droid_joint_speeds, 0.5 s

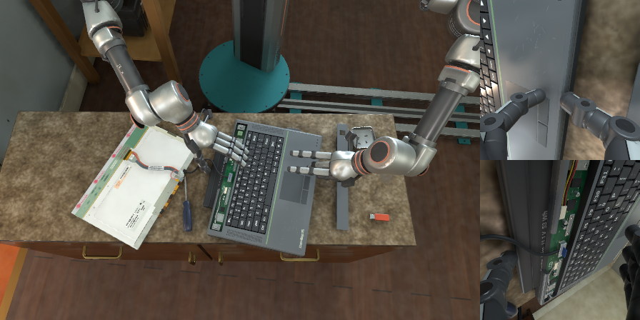R joints 73 -7 -102 50 -74 36 110, 580 257 704, 11 64 -76, -47 71 53, 113, tips 0 -57 151, 23 74 147, 0 74 146, -23 74 146. L joints 78 83 -114 82 -47 52 82, 467 504 686, 15 -49 -86, -27 82 -51, 15, tips 0 9 141, 23 -102 130, 0 -23 147, -23 -101 130. Torso joints 559. Base. Camera 840 472 1568, -32 -19 -93, -50 86 -1

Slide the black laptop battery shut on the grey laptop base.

[0.05, 0.00, -0.07, 0.09, -0.06, -0.01, 0.20, 0.00, 0.000, -0.033, -0.011, 0.000, 0.000, 0.000, 0.000, 0.000, 0.000, 0.000, 0.000, 0.000, 0.00, 0.00, 0.00, 0.00, 0.00, -0.01, 0.00, 0.78, 0.000, 0.026, 0.009, 0.000, 0.000, 0.000, 0.000, 0.000, 0.000, 0.000, 0.000, 0.000, 0.000, 0.000, 0.000, 0.000]
